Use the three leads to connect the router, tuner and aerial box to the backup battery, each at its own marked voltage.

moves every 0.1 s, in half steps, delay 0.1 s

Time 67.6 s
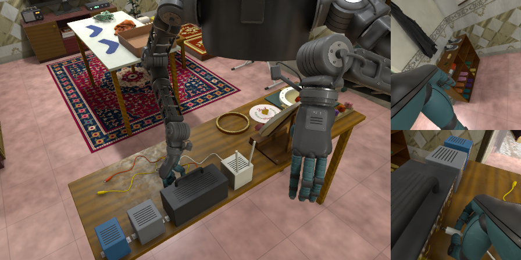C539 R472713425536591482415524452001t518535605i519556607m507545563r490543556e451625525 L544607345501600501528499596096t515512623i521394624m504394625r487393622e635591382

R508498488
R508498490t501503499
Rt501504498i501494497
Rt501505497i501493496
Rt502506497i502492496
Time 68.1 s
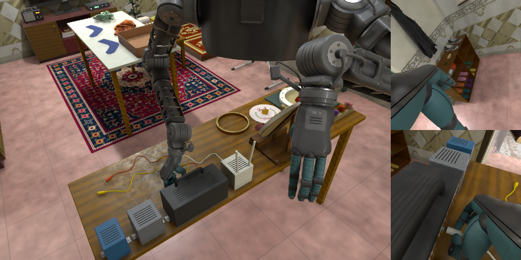C539 R473713424536592482415524453001t517535605i519557607m507545563r490543556e452626524 L544607346501600501528499596096t515512623i521394624m504394625r487393622e635591382

R505500493t502509495i502489494
R508498490t503513493i503485491
R511498486t502514492
R513498483t503516492i504483490
R516496479
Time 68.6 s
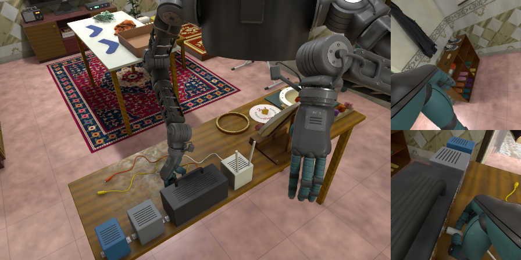C539 R474713423536592483415524453000t517536605i519556607m507545563r490543556e453627524 L544607346500600501528499596096t515512623i521394624m504394625r487393622e635591382

R518496478
R518496478
R517496481
hold
R517494481
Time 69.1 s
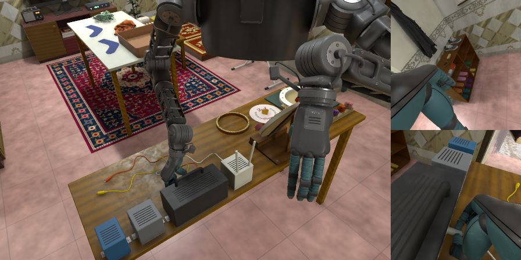C539 R474713422536592483415524453000t516536605i518556608m507545563r490543556e454628523 L544607346500600501528499596096t515512623i521394624m504394625r487393622e635591382

hold
hold
R512496488e493500495
R507498493
R502500500
R498500502
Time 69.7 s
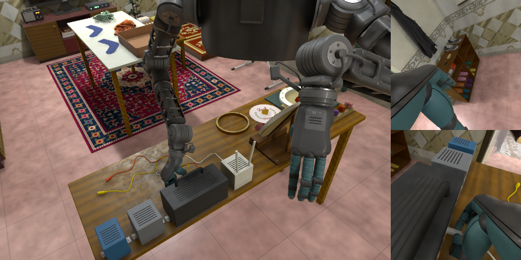C539 R474713422536592482415524453000t516536605i518556608m507545563r490543556e452628523 L544607346500600501528499596096t515512623i521394624m504394625r487393622e635592382

R499500504
R497500505
Rt502516490
R499500504
hold
hold
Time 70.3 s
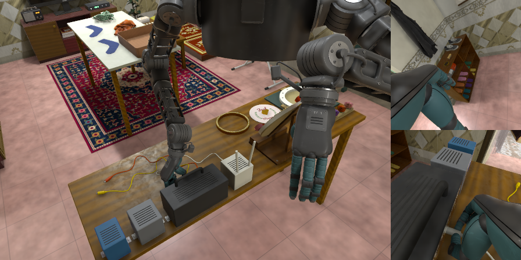C539 R474713423536591482416524452000t518536606i519556608m507545563r490543556e452627524 L544607345501600501528499596096t515512623i521394624m504394625r487393622e635591382

R500500502t501509495i502491495
R500500500t501500500i500499500
Rt500498500i500502500
R502498500t500496500i499504499
R499488504t499491500i498512499m500499503r500499503
R492476510500502500500t499491501i498512499m500499506r500499505
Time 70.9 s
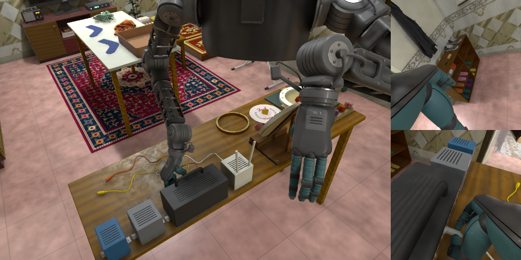C539 R474713423536591482415524452004t518533606i518558608m507545563r490543556e452627523 L544607345501600501528499596096t515512623i521394624m504394625r487393622e635591382

R476470511500512502500t500496500i499507500m500498507r500499506
R461474509501524504500i500501500m500500506r500499506
R454484505501534504500m500500505r500499505
R450492503501538506500i500499500e527508505
R449496502501540506500e530512498
